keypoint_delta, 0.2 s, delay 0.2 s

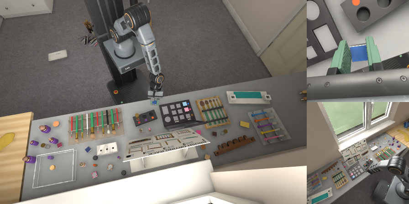R 13 944 448, -6 87 -48, -100 -6 3, 29. Base. Camera 1804, 1 90 43, 100 -1 0

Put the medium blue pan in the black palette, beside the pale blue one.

R592507509518502511527505497
